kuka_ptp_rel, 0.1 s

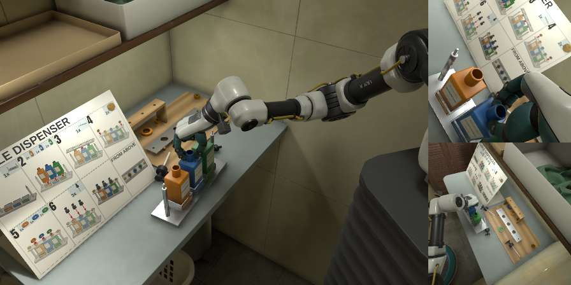R joints -2 43 113 22 -73 33, 437 -424 134, 2 -4 -100, 96 -29 3, 15, tips 14 31 124, 23 63 125, 6 58 125, -10 43 56, -22 42 51. Torso joints 450. Base. Camera 579 337 808, -21 -75 -63, -96 27 0

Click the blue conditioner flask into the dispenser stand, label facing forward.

PTP_REL {A1 0.85, A2 1.77, A3 1.51, A4 1.56, A5 -1.94, A6 0.97}
GRIP(0.1)
